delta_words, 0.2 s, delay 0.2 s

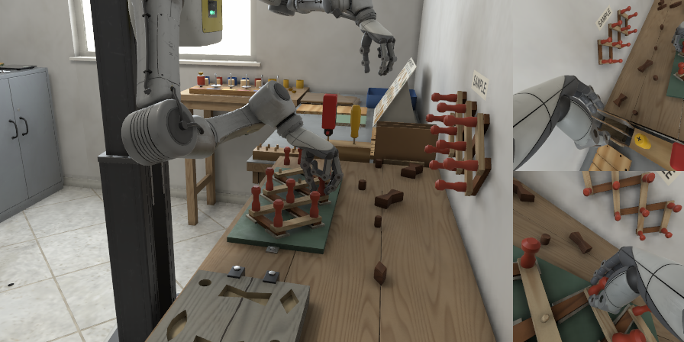R 154 392 1025, 7 100 -4, 91 -8 -40, 19, tips 15 32 135, 27 67 136, 7 68 136, -11 45 64. L 359 167 1430, 0 100 0, -60 0 80, 46, tips 13 -20 134, 26 -82 135, 6 -81 135, -11 -43 71. Camera 1275, 0 33 95, 100 0 0

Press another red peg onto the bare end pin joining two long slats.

R right 1 up 17 open 10t499496499i499506499m499507499r500499507 L right 0 close 1t500500500i500500500m500500500r500500499
